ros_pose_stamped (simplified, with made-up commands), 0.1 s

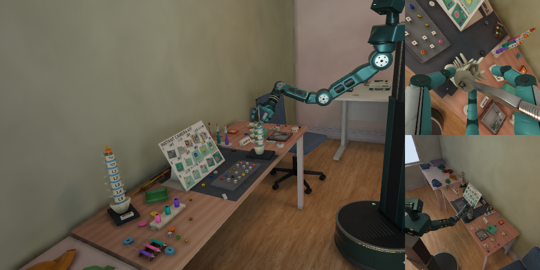R 700 -220 231, 50 -26 -83, -31 -95 11, 61, tips 0 -45 153, 43 25 153, -18 10 154. Base. Camera 1136 1605 841, -3 -94 -33, -99 8 -12
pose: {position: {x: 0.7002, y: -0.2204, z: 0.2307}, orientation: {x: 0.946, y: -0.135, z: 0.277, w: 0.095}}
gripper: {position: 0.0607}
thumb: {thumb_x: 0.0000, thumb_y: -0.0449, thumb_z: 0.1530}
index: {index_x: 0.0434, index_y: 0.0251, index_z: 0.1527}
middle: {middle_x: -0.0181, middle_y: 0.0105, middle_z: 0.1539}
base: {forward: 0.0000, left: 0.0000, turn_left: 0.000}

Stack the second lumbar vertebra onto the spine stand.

pose: {position: {x: 0.7003, y: -0.2205, z: 0.2316}, orientation: {x: 0.946, y: -0.135, z: 0.277, w: 0.095}}
gripper: {position: 0.0610}
thumb: {thumb_x: 0.0000, thumb_y: -0.0453, thumb_z: 0.1525}
index: {index_x: 0.0437, index_y: 0.0253, index_z: 0.1519}
middle: {middle_x: -0.0182, middle_y: 0.0105, middle_z: 0.1540}
base: {forward: -0.0003, left: 0.0000, turn_left: 0.000}
